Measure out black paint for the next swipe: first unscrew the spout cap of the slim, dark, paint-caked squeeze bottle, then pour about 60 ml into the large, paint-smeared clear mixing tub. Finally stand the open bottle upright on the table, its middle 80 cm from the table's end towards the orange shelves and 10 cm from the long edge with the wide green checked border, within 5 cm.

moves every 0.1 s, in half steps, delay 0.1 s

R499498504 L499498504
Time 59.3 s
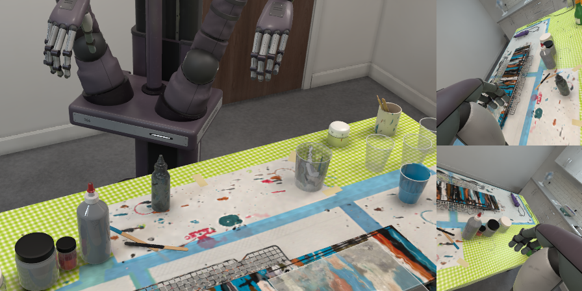C534 R429657567500600500471500404114t515476637i521609641m504609641r487610636l472611618e395629674 L537656573500600500529500596114t515524637i521391641m504391641r487390636l472389618e529628683

Lt508495502i500496499m500499500
Lt538472503i502482494m500491500r500495499l500499500
Lt565435490i503471487m500467495r498482496l497494496
Lt559405465i505461476m500459490r497467489l494487491
Lt514396447i503475483m500456478r495461480l490479483
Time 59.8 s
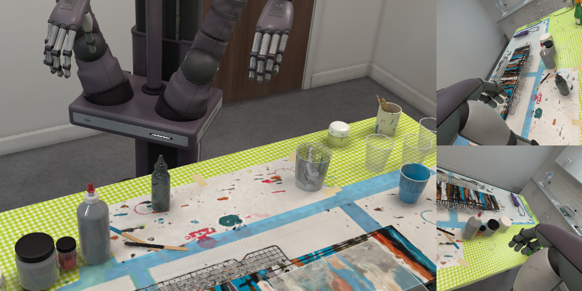C534 R429657567500600500471500404114t515476637i521609641m504609641r487610636l472611618e396629674 L537656573500600500530500596105t559494639i523372634m504375640r487382635l471389618e529628683

Lt481425457i502488489m500474483l490479481
Lt475461477i501494493m500489491r498488490l494491491
Lt491488490i500500499m500501500r499494495l497497496
Lt496498500i499523513m500516511r500502502l499497496
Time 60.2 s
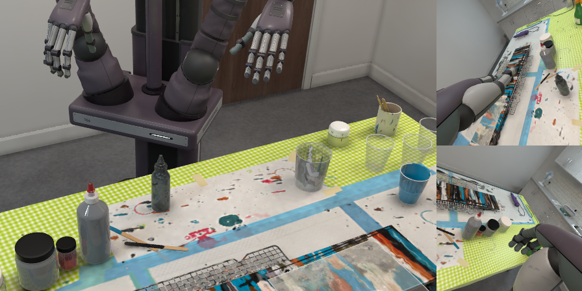C534 R429657567500600500471500404114t515476637i521609641m504609641r487610636l472611618e396629674 L537656573500600500530500596035t573390586i526346616m504333620r482344616l461368602e529628683

Lt502503504i497552515m501545518r502528516l501510506
Lt502505506i497560502m501565509r504557516l505535511
Lt505506503i498545491m501554497r504563504l508554503
Lt507505502i499523491m500534489r503544493l506543493
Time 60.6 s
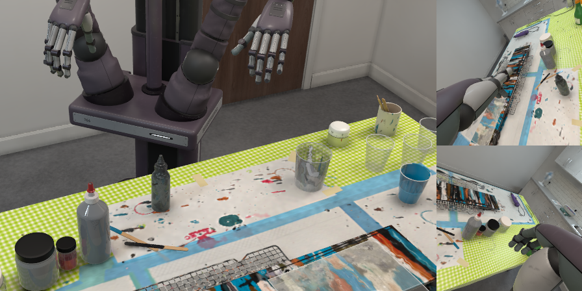C534 R429657567500600500471500404114t515476637i521609641m504609641r487610636l472611618e396629674 L537656573500600500530500596000t569387586i523397628m505382638r484375630l462386613e529628683

Lt501502501r501521494
Lt500501501r500508496
Lt499501501r500504497l501504496
hold
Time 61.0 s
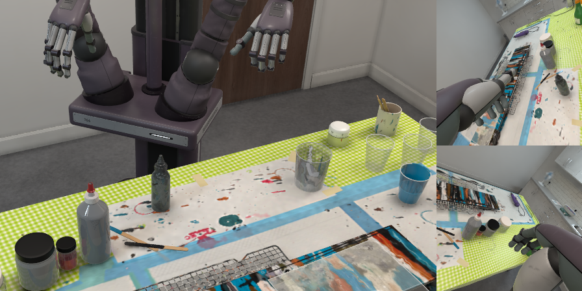C534 R429657567500600500471500404114t515476637i521609641m504609641r487610636l472611618e396629674 L537656573500600500530500596000t572391588i522420619m505416627r487420623l468429606e529628683

Re517496508
Re527492513
Re534490517
Re534490517
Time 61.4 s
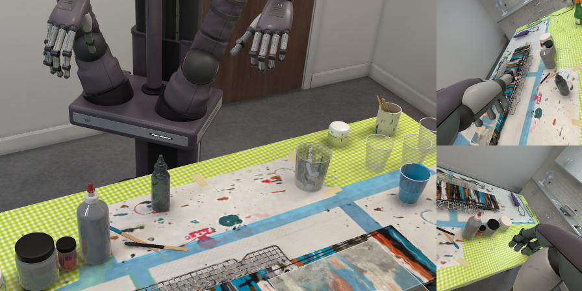C534 R429658567500600501471500404114t515476637i521609641m504609641r487610636l472611618e397629675 L537656573500600500530500596000t572391589i522420619m505416627r487422621l469432602e529628683

R497498503e535492515 L497498503
Re535494515
Re537496514
Re538496513
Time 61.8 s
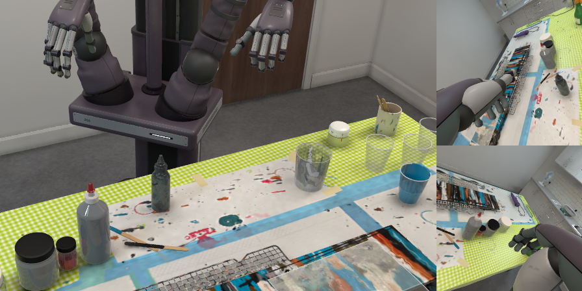C534 R429657567500600500471500404114t515476637i521609641m504609641r487610636l472611618e403627677 L537656573500600500529500596000t572391589i522420619m505416627r487422621l469432602e529628683

Re541496513
Re541498513
Re542498511
Re544500510
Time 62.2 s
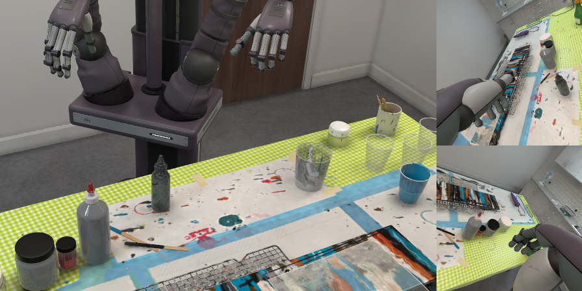C534 R429657567500600500471500404114t515476637i521609641m504609641r487610636l472611618e409627679 L537656573500600500529500596000t572391589i522420619m505416627r487422621l469432602e529628683

R500500503497500497500t500506502i500493500m500493500r500493500l501495503e541500513 L496498501501500501500
R503514503494502489500t500511502i500488500m500488500r500488500l501490503 L482506496504504510500
R507534501489504477500i500488500m500488500r500488500l500490502 L463516492509508520500
R513556499481508462500t500513500i500488500m500488500r500488500l500489500 L441530483514512531500
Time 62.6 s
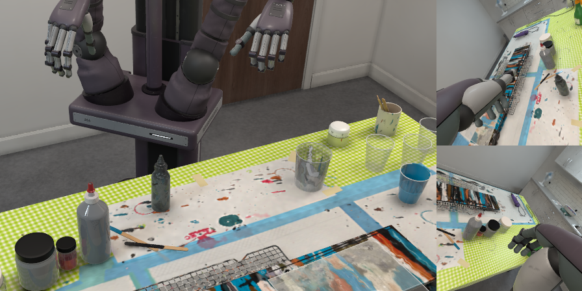C534 R429658567501600499471500404105t515482639i521602641m504602641r487603636l473605621e415627681 L536656573499600501530499595000t572391589i522420619m505416627r487422621l469432602e529628682

R518576496476510448500t500504500i500499500m500499500r500494500l500495499 L422542476519514541500
R525594494470512437500t500516502i500493500m500496500r500495500l500495499 L406550469523518551500
R528608494467512431500t500504500i500495500m500495500r500496500l500496500 L397558465527520558500
R533618496466512427500m500495500 L389562464529522559500
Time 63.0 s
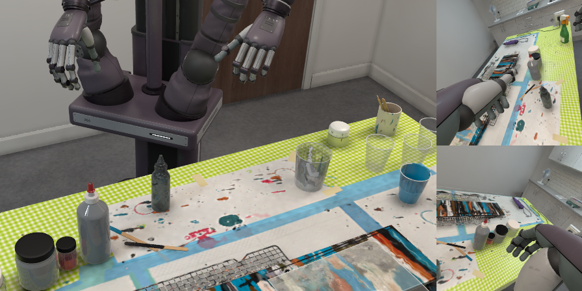C534 R433669565525596487466497406085t515494640i521593641m504594641r488592636l473594621e409624689 L524662570479597511537497593000t572391589i522420619m505416627r487422621l469432602e529628674

R534622497466512424500t500500499i500497500l500498500 L387564464529522562500
R535622498464514422500t501523500i500486499m500493499 L385566462529522562500
R535622496464514422500t500499500i500499500m500498500 L385566462530522563500
R535624496464516422500i500504500 L385568462530522563500
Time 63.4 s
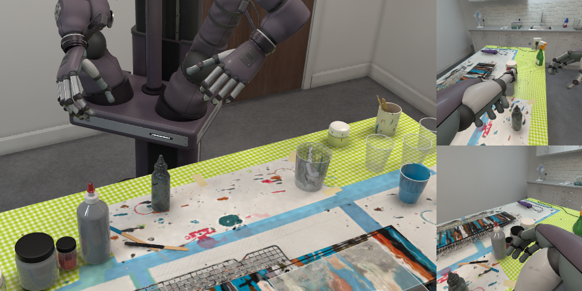C534 R441687563559574468458495409067t515504640i521583641m504587640r488589636l473591621e406623693 L505672565452582530550497587000t572391589i522420619m505416627r487422621l469432602e527630658

R537626491464516425500 L382568462530522563500
R547632484466514429500 L381570464530520563500
R556636477470512437500i500501500 L382568465529520562500
R562626471477508452500e600596345 L395562469526518556500
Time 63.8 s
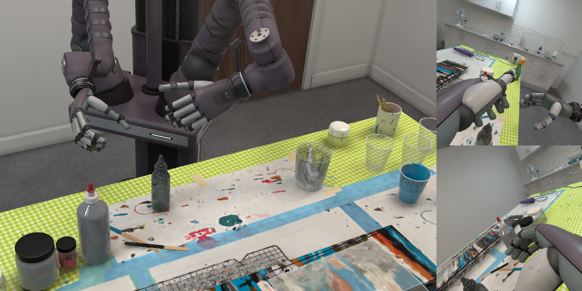C534 R449705560579537452449497414075t515497640i521587641m504587641r488589636l473591621e416627678 L485682560433555550561502579000t572391589i522420619m505416627r487422621l469432602e524636638

R561608470486504469500e587592378 L409552475521516547500
R552578473493502484500 L429540483517512537500
R539554480 L448528490511508525500
R524528487 L469514495507504516500
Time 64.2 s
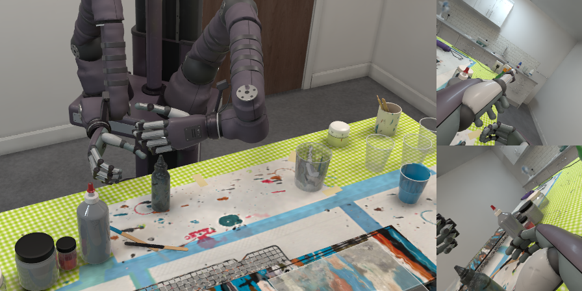C534 R459723555583515446446500416076t515496640i521587641m504587641r488589636l473591621e430642657 L470690555427528562567510574000t572391589i522420619m505416627r487422621l469432602e522646622

R513512496 L484506499
hold
hold
hold
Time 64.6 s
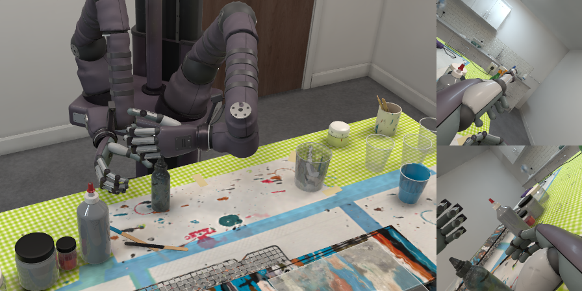C534 R462727553583514446445500416076t515496640i521587641m504587641r488589636l473591621e433645654 L466692554426521564567512573000t572391589i522420619m505416627r487422621l469432602e521649619

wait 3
R497494503 L499496504
L497496506
hold
hold
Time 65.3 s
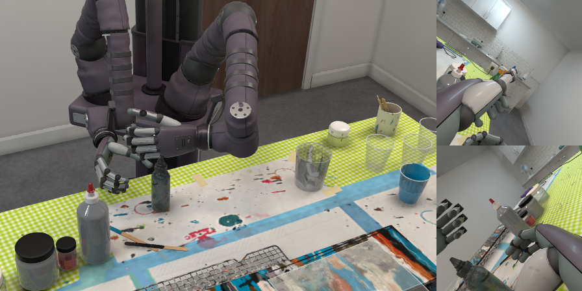C534 R462726553583514446445500416076t515496640i521587641m504587641r488589636l473591621e433645654 L466692555426521564567512573000t572391589i522420619m505416627r487422621l469432602e521648619

hold
R501498501
R511502497
R527506490
R547512479
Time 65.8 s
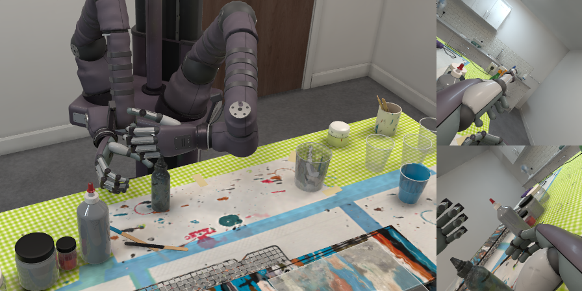C534 R463726553583514446445500416076t515496640i521587641m504587641r488589636l473591621e433645654 L466691555426521564567512573000t572391589i522420619m505416627r487422621l469432602e521648619

R558514470t500505500i500495500m500495500r500495500l500495500e540532486 L499498501
R561512467t500510500e542534486
R555510470t500504500i500495500m500495500r500495500l500495500
R542506474t500502500i500495500m500495500r500495500l500495500
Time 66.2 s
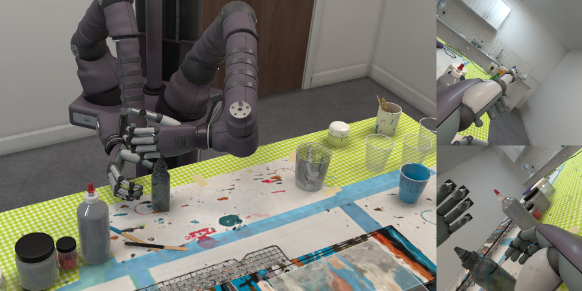C534 R472729548583514446446500416065t515503640i521583641m504583641r488584636l473586621e438649652 L466692555426521564567512573000t572391589i522420619m505416627r487422621l469432602e521648619

R531504483t500501500r500495500
R518500490t500502500i500497500
Rt500501500i500499500
Rt500509500i500494499m500496499
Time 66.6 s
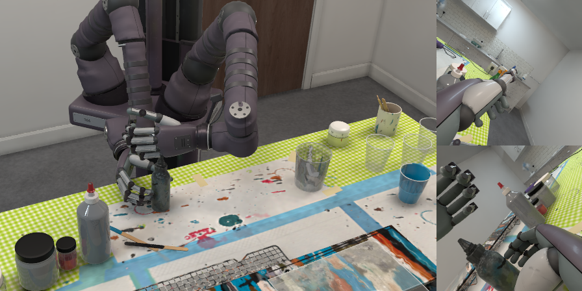C534 R477730545583514446445500416059t515505640i521578641m504579641r488579636l473582621e441652651 L466692555426521564567512573000t572391589i522420619m505416627r487422621l469432602e521648619

Rt500503500i500495500m500495500r500495500l500495500
R499498501t500503500i500495500m500495500
Rt500501500i500496501m500496501r500495500l500495500
Ri500495500m500495500r500495500l500495500
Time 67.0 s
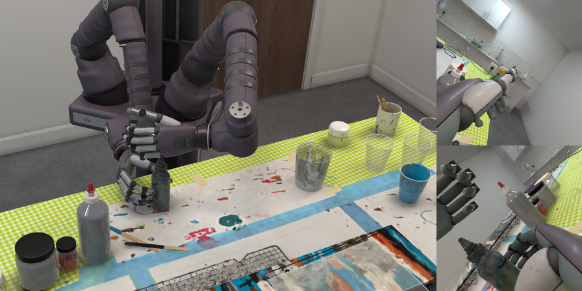C534 R477730544583514446445500416049t515509640i521572640m504573640r488574636l473577621e442652651 L466691555426521564567512573000t572391589i522420619m505416627r487422621l469432602e521648619

Rt500502500i500495500m500495500r500495500l500495500
Rt500503500i500500499m500494500r500495500l500495500
Rt500502500i500498500m500499500r500494500l500493500
Rt501519497i499490497m500496498
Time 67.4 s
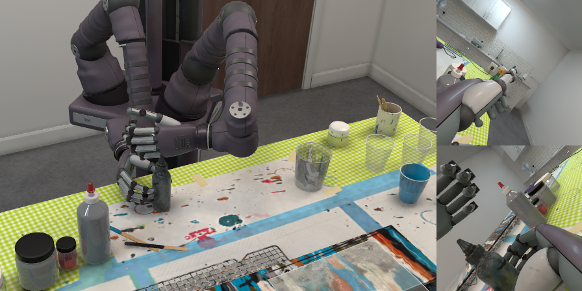C534 R477730544583514446445500416044t515510640i521569640m504568641r488568636l473571621e442652650 L466691555426521564567512573000t572391589i522420619m505416627r487422621l469432602e521648619

Rt502536491i499481494m500491496r500495499
Rt503545486i499477492m500488495r501493498
hold
R499502501497500500500t502545486i499473491m501485495l500497500
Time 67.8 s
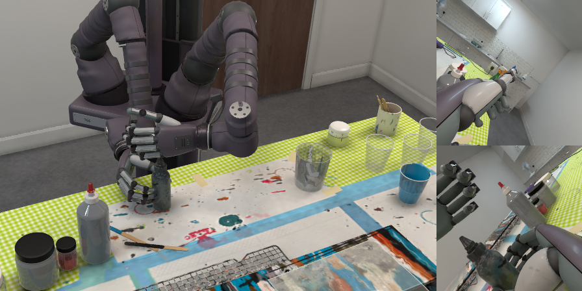C534 R477730544583514446445500416040t517514640i521568640m504568640r487567636l473566621e442652651 L466691555426521564567512573000t572391589i522420619m505416627r487422621l469432602e521648619

R499504501
R499506501496500501500t501544485
R497508503497500503500t501545485m500486495
R497508503497500503500
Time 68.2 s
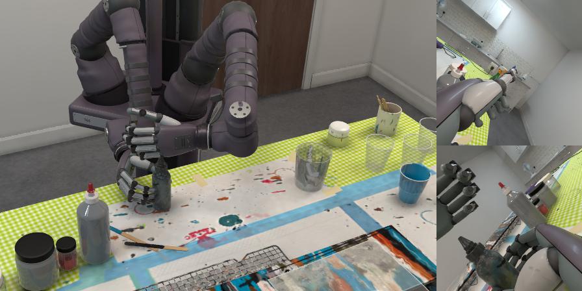C534 R477730544583513446445499416039t517513640i522567641m505567641r488566636l473563621e442653650 L466691555426521564567512573000t572391589i522420619m505416627r487422621l469432602e521648619

hold
hold
hold
L501516504
Rt498545485 L503536506
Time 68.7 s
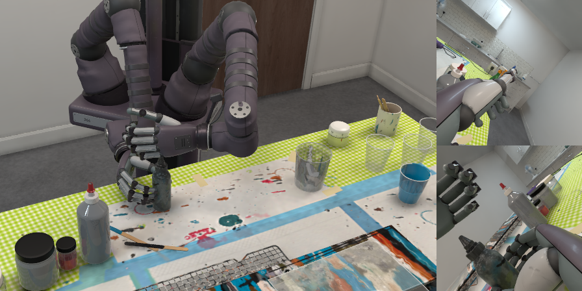C534 R477730544583513446446497416039t518514640i522568641m505567641r488566636l473563621e442653650 L466691555426521564567512573000t572391589i522420619m505416627r487422621l469432602e521648619

L503562506
L501576504
L496574507
L492564511
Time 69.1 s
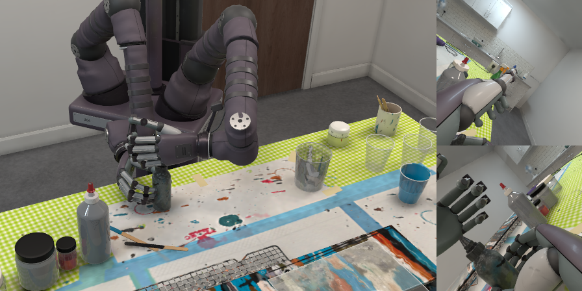C534 R477730544583513446446497416039t518513640i522568641m505567641r488566636l473563621e442654650 L466698555426521564567512573000t572391589i522420619m505416627r487422621l469432602e522651616

L487544518
L485528521
hold
hold
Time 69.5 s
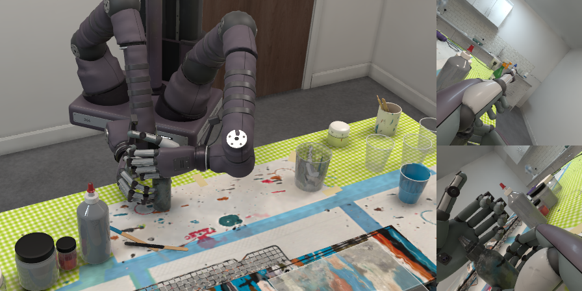C534 R477730544583513446446497416039t518513640i522568641m505567641r488566636l473563621e442653650 L465708557426521564567512573000t572391589i522420619m505416627r487422621l469432602e522653614

Rt497545485
hold
hold
Li500496503
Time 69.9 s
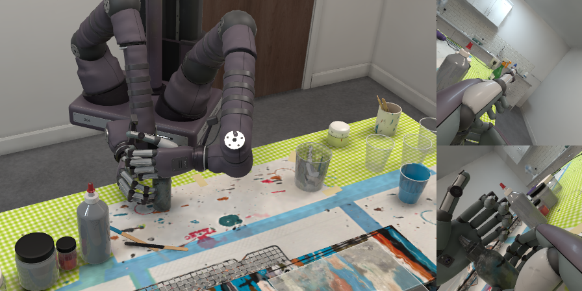C534 R477730544583513446446497416039t518513640i522568641m505567641r488566636l473563621e442653650 L464709558426521564567512573000t572391589i522420619m505416627r487422621l469432602e521653614

Lt498497498i501478510m500488507r500496503l500499501
Lt494494496i502453510m500460512r499475511l498489507
Lt494493495i503439495m500437504r497446508l495467511
Lt494495497i503450482m500438486r496432490l492447501
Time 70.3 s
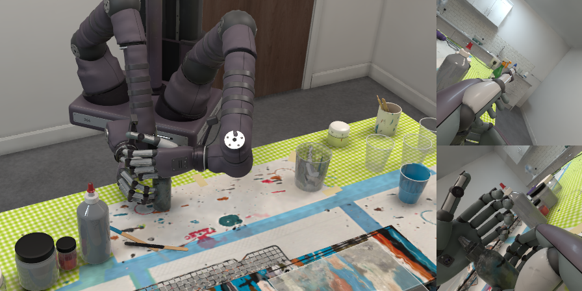C534 R477730544583513446446497416039t518513640i522568641m505567641r488566636l473563621e442653650 L464709558426521564567512573000t569388587i524393631m505398636r487413627l469429606e521653614

Rt496545485i498474490 Lt494496498m500462482r496449480l493454491
Li501489490m500484488r498476483l495471485
Lt498499500i500505505m500497497l498489491
Lt501506507i498552525m500531519r500511509l500498498
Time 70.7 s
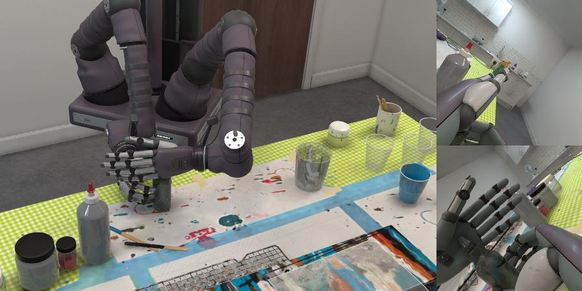C534 R477730544583513446446497416039t517513640i522567641m504567641r488566636l473563621e442653650 L464709558426521564567512573029t562382584i527343612m504335622r482341614l460370603e521653614

Lt501520518i494608505m500601516r503562528l502523515
Lt490531524i493607450m501627464r508617500l511579514
Lt475532521i496559431m501589429r509609438l518599471
Lt479523512m501528441r504558427l515567442
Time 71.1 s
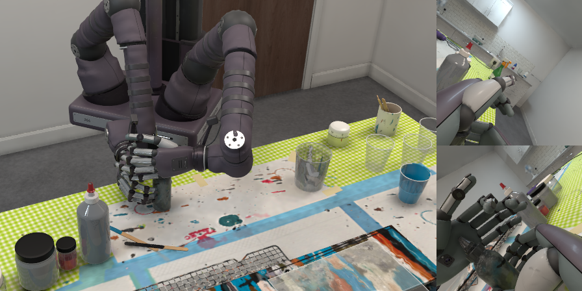C534 R477730544583513446446497416039t517513640i522567641m504567641r488566636l473563621e442653650 L464709558426521564567512573000t559402603i521455612m505442631r487415639l463403619e521653614

Lt487513505m500502478l507520452
Lt497505500i500499497m500500492l502500483
Lt499503500m500499494r500498494l501499494
Li500500499r500498495l501499494
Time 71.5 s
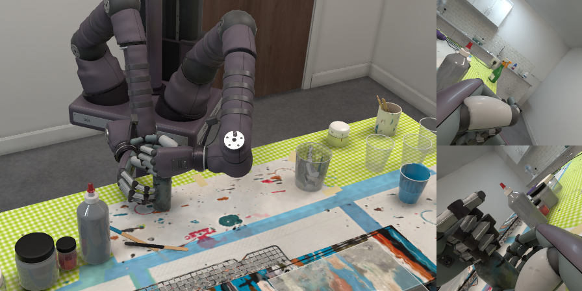C534 R477730544583513446446497416039t517513640i522568641m504567641r488566636l473563621e442653650 L464709558426521564567512573000t537425614i520466568m505470572r491473566l478472564e521653615

L499498499499496499500r500499497l500498493
L497498497499490499500r500500499l500498493
L494498494499484499500l500498493
L493496493499480499500l500497492
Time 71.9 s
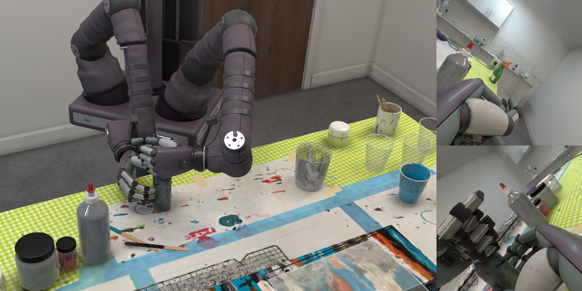C534 R477730544583513446446497416039t517513640i522568641m504567641r488566636l473563621e442653650 L463709558425520563566512575000t538427614i519465567m505469568r491471561l479472561e522652615

L493496490499476499500
L493496490499474499500r500499499l499496492
L491496489499472499500
Rt495545485r500493497 L491496489499472499500l498495494
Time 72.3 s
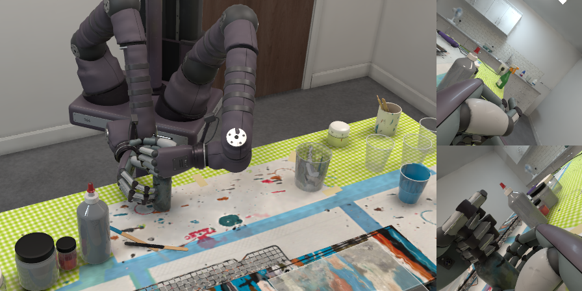C534 R477730544583513446446497416039t517513640i522568641m504567641r488566636l473563621e442653650 L462709556418520554556512582000t539427614i519465567m505469568r491471561l480473558e523650618

L493496487499470499500l498494494
L493496487497470497500l498493494
L494496486497470497500
L494496486499470496500
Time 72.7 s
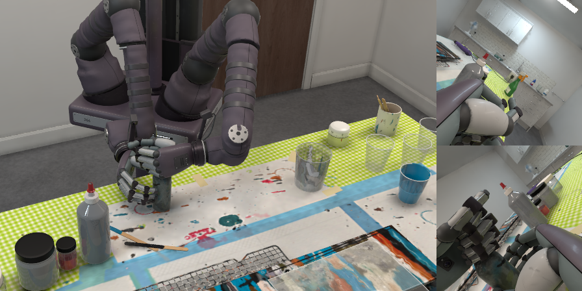C534 R477730544583513446446497416039t516514640i522568641m504568641r488567636l473563621e442653650 L460709554411519541543512589000t539427614i519465567m505469568r491471560l479473557e524647622

L496496487500470497500r500500501l498493495
Rt497543486i498472489m500485494r501493498 L497496486499468496500
L497496486497468497500l499492496
L499496484497468497500
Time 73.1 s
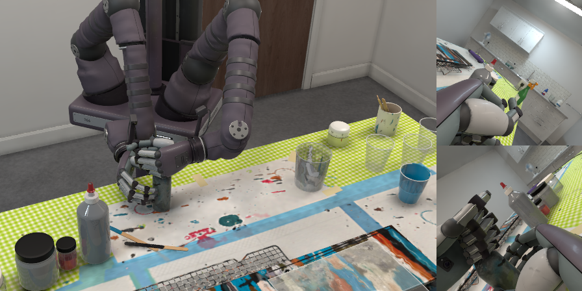C534 R477730544584513447447497416039t515514640i522568641m504568642r488567636l473563621e442653649 L458709551406519527530511595000t539427614i519465567m505469568r491471561l479474556e524644626

L499496484497468497500
L499496484499468496500l498492497
L500496486499468496500l498492497
L500496486499468496500r499499500l498492497
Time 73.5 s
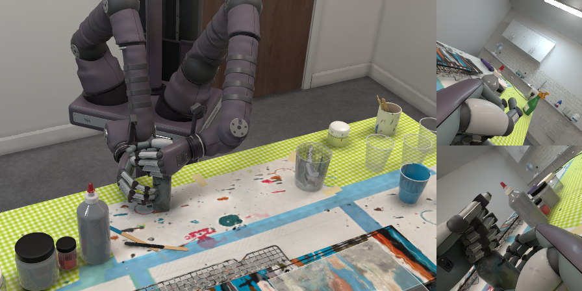C534 R477730544584513447447497415039t515515639i522568641m504568642r488567636l473563621e442653649 L458709547403519512514512598000t539427614i519465567m505469568r491471561l480473556e525642629

L500496486499468496500l498492497
Rt499543486m501483493 L501496484499468496500
L501496484500468497500l498492497
L504496484500468497500l498492497
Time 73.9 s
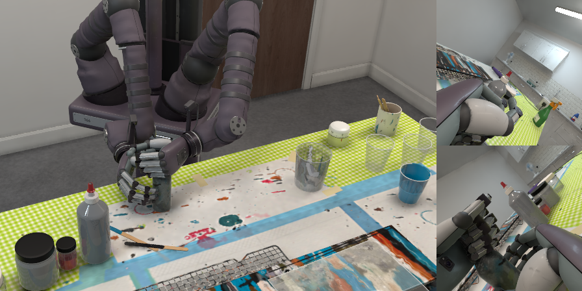C534 R477730544584513447447497415039t514515639i522568642m505569642r488568636l473563621e442653649 L457709544402520497499512599000t538427615i519465567m505469568r491470561l479472557e525640632

L504496484500468497500
L504496484499468496500r501500500
L506496486499466496500l498492497
L507496484499466496500
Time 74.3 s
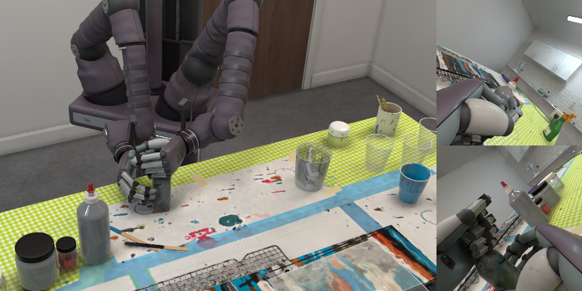C534 R478730544584513448447497415039t514515639i522569642m506569642r488568636l473563621e442654649 L457709541403519484486512598000t538427615i519465567m505469568r491470561l479472557e525639634

Rt501542487i497471488m499482492 L507496484500466497500r500500499
L507496484501466496500
L507496484501466496500
L508494486500466497500
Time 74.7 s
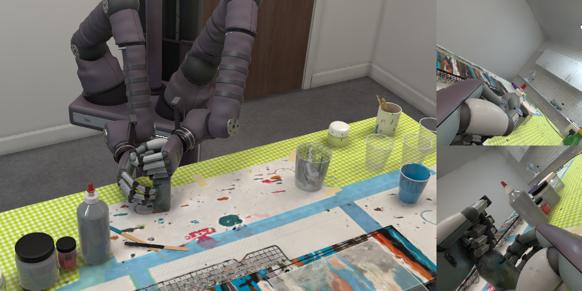C534 R478730544584513448448497415039t514515639i521569642m505569642r488568636l473563621e442653649 L458709538407519469471512595000t538427615i519465567m505469568r492470561l479472557e525638635

L508494486500468497500l498492497
L508496489500468497500
L508496489500470497500
Rt502543486r500494498 L507496490500472497500r500500501l498493495
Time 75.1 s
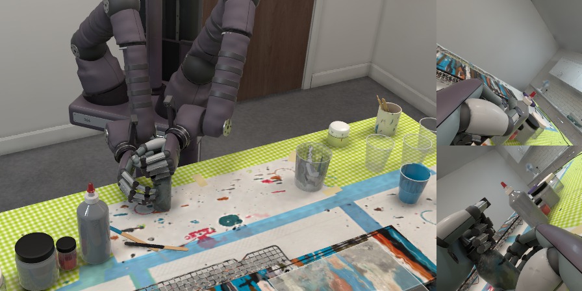C534 R478730544584513447447497416039t514514640i521568641m504568642r488567636l473563621e442654649 L459709534414519452453511588000t538427615i519465567m505469568r491470560l479470560e524637636

L507496490501476496500
L507496493501480496500l498493494
hold
L503496500
